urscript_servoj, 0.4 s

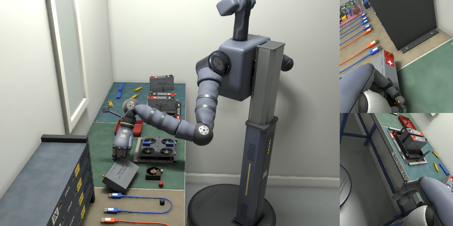R joints -32 57 49 135 107 -94 -46, 272 -329 151, 0 0 -100, 27 96 0, 60, tips 15 10 124, 24 84 125, 6 85 125, -10 40 66, -21 39 60. L joints -35 43 57 108 18 -102 93, 199 710 61, 18 10 -98, 56 -83 2, 0, tips 15 -37 124, 19 -51 124, 6 -46 62, -10 -42 56, -22 -42 50. Torso joints 713. Base. Camera -726 1514 874, 56 -70 -45, -78 -63 0
servoj([-0.5510, 0.9868, 0.8635, 2.3602, 1.8706, -1.6424, -0.8076]) # right
rq_move(96) # right
set_thumb([0.015, 0.010, 0.124]) # right
set_index([0.024, 0.084, 0.125]) # right
set_middle([0.006, 0.085, 0.125]) # right
set_ring([-0.010, 0.040, 0.066]) # right
set_little([-0.021, 0.039, 0.060]) # right
servoj([-0.6143, 0.7458, 1.0001, 1.8843, 0.3102, -1.7851, 1.6281]) # left
rq_move(255) # left
set_thumb([0.015, -0.037, 0.124]) # left
set_index([0.019, -0.051, 0.124]) # left
set_middle([0.006, -0.046, 0.062]) # left
set_ring([-0.010, -0.042, 0.056]) # left
set_little([-0.022, -0.042, 0.050]) # left
set_torso([0.713])
set_base([0.000, 0.000, 0.0000])

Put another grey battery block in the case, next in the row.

servoj([-0.5521, 0.9836, 0.8666, 2.3609, 1.8711, -1.6446, -0.8091]) # right
rq_move(95) # right
set_thumb([0.015, 0.009, 0.124]) # right
set_index([0.023, 0.085, 0.125]) # right
set_middle([0.006, 0.084, 0.125]) # right
set_ring([-0.010, 0.041, 0.066]) # right
set_little([-0.021, 0.039, 0.059]) # right
servoj([-0.6398, 0.6385, 1.0757, 1.9931, 0.2781, -1.7002, 1.6416]) # left
set_thumb([0.018, -0.059, 0.116]) # left
set_index([0.020, -0.034, 0.116]) # left
set_ring([-0.010, -0.042, 0.057]) # left
set_base([0.000, 0.000, -0.0002])
